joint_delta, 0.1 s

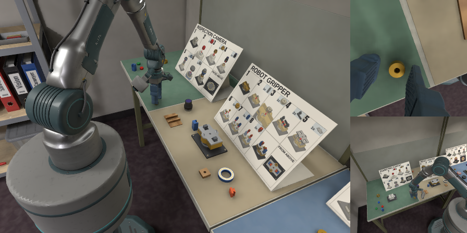R joints -41 45 106 -2 36 -97, 410 326 30, -9 -10 -99, -63 -76 13, 38. Torso joints 255. Base. Camera 102 -575 706, 33 70 -63, 91 -42 0

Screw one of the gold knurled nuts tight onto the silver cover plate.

R500514495499490501500
